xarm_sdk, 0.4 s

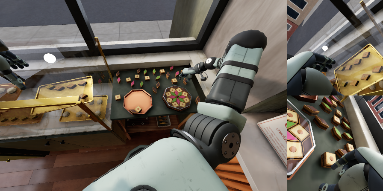R 392 -530 42, -3 5 -100, 86 52 0, 21, tips 13 16 104, 13 63 106, 5 36 62, -9 34 56. L 471 165 393, 0 0 -100, -100 0 0, 81, tips 13 10 103, 18 -89 104, 3 -89 105, -11 -90 102. Base. Head -30 58. Camera 113 -37 615, 46 -26 -85, -50 -87 0
right.set_servo_cartesian([392.4, -530.2, 41.8, 179.8, -3.3, 121.2])
right.set_gripper_position(224)
right.move_thumb(12.5, 15.8, 104.5)
right.move_index(12.7, 62.8, 105.7)
right.move_middle(5.3, 36.4, 62.4)
right.move_ring(-8.6, 34.0, 55.9)
left.set_servo_cartesian([470.7, 164.6, 393.0, 179.9, 0.1, -90.0])
left.set_gripper_position(850)
left.move_thumb(12.6, 10.3, 103.3)
left.move_index(17.8, -89.0, 104.3)
left.move_middle(3.3, -89.5, 105.3)
left.move_ring(-10.6, -90.1, 102.1)
base.move(0.0, 0.0, 0.0)
head.move(-29.9, 58.1)

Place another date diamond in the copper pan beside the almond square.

right.set_servo_cartesian([395.1, -565.4, 32.8, 179.8, 0.4, 122.1])
right.set_gripper_position(220)
right.move_thumb(12.8, 16.3, 104.4)
right.move_index(12.6, 62.5, 105.7)
right.move_middle(5.4, 36.5, 62.2)
right.move_ring(-8.6, 34.0, 55.3)
left.set_servo_cartesian([470.8, 165.1, 392.9, 179.9, 0.1, -90.0])
base.move(0.1, 0.1, 0.0)
